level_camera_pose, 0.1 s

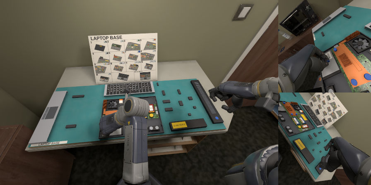R 313 389 271, 0 100 0, -50 0 86, 13, tips 17 27 106, 17 66 108, 6 43 74, -10 40 66, -22 39 60. L -131 537 245, -3 99 10, 99 2 11, 0, tips 16 -41 124, 25 -52 126, 7 -52 124, -10 -43 56, -22 -42 51. Base. Camera 1430, 0 76 65, 100 0 0
R578597318500600500450500586013t500500500i500500500m500500500r500500500l500500500 L467634311497599510599502511000t500500500i500500500m500500500r500500500l500500500 B500500500

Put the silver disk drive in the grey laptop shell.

L467637311498600509599501511000t504465480i493521490m498517490r500501500l501500500
